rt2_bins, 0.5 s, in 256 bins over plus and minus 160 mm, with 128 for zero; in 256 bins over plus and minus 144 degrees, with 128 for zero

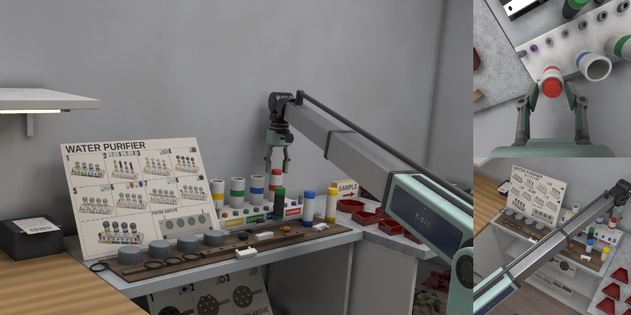R 992 -351 143, -1 0 -100, 35 94 0, 50. Base. Camera -327 943 495, 75 -64 -17, -64 -77 6

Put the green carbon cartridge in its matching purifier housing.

0 84 163 136 128 128 137 102 128 128 128
